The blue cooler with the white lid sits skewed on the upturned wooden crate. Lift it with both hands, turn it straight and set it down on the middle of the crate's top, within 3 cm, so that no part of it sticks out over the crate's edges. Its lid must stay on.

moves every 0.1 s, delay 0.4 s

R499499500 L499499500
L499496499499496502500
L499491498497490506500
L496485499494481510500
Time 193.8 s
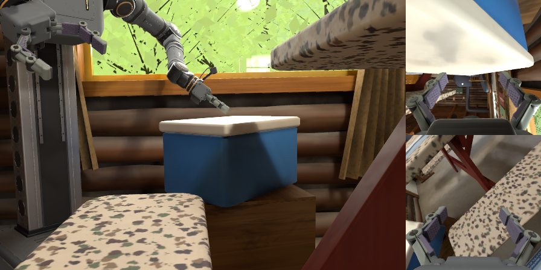C505 R448482393577559476445542428106e343473455 L522508559579561494508500600106e463427628

L492479501492472513500
L486479502489466512500
L481481503487463510500
L474490503483462506500
L469499501480463503500
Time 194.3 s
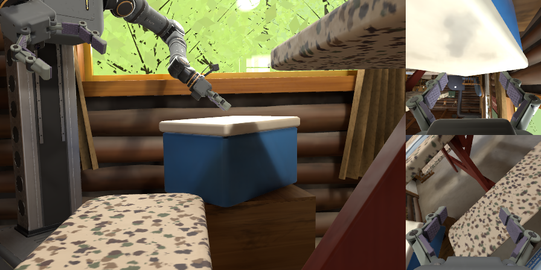C505 R448481393577559476445542428106e343473455 L522506559575566499498504600106e467425626

L462509501478464500500
L457516503477465497500
L453520508478465494500
L452520514479465492500
L454519516479465492500
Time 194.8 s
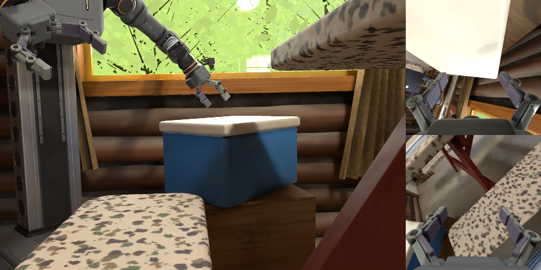C505 R448481393577559476445542428106e343473455 L512501559559578520443523579106e463435625

L457518517479465493500
L461520512478465495500
L465522507477466498500
L470527499474468501500
L475532492472470502500
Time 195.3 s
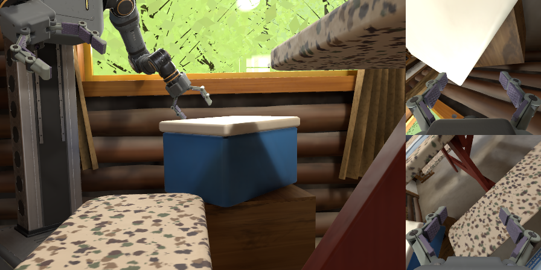C505 R448481393577559476445542428106e343473455 L493510563555580523417549528106e433454624

L481538484469473503500
L486543477466477503500
L491544473462483502500
L495543471460488500500
L497534474461493499500
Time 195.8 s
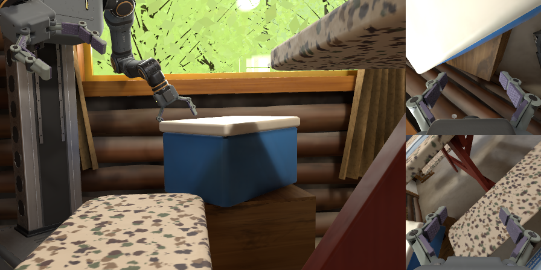C505 R448482393577559476445542428106e344473455 L480519564547586519418551474106e414454623

L497522479466497499500
L497511485473500499500
L497505490480501499500
L498501494487501499500
L499499497493501500500
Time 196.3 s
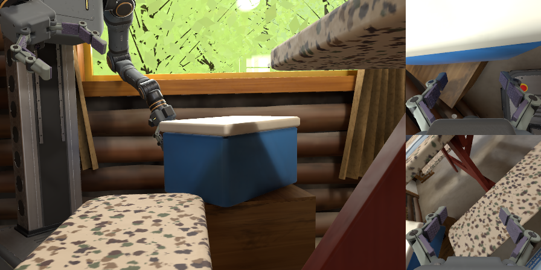C505 R448482393577559476445542428106e344473455 L476539553545587479430520431106e410453624

L500499499497501500500
hold
hold
hold
hold
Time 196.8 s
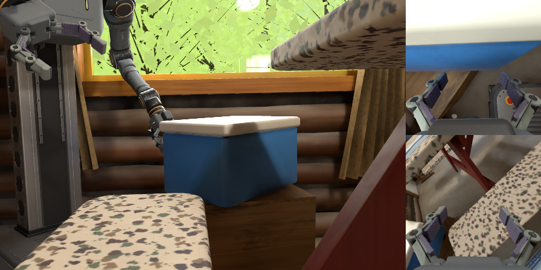C505 R448482393577559476445542428106e344473455 L475541549546579460431504428106e411449627

L506499495
L512499489
L514499486
L512499486500499500500
L509500486500498500500
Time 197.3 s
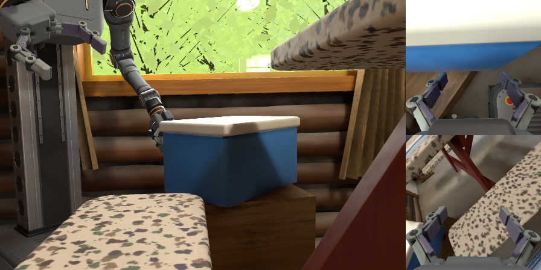C505 R448482393577559476445542428106e344473455 L476541549546579459430504429106e412449627

L508499484500496500500
L509499479500495500500
L510499475500494500500
L512499471499492500500
L514499468499491500500
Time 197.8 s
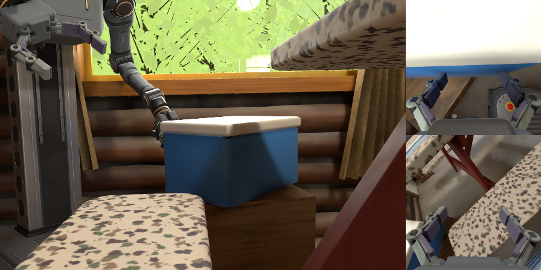C505 R448481393577559476445542428106e344473455 L481541543547579460431504427106e413454623

L516498466499491499500
L517498466500491500500
L517498467500491500500
L518498468499491500500
L519498469499491499500
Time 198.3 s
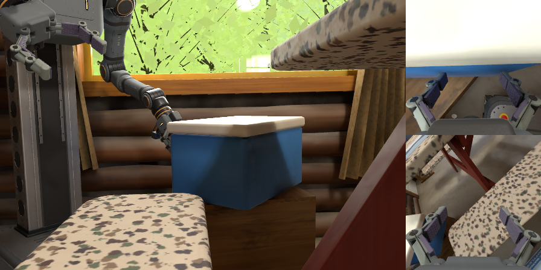C505 R448482393577559476445542428106e344473455 L486541532551579465440504420106e406465609

L520499470499491499500
L518499474500492499500
L515499478500494500500
L511499484500495500500
L509499489
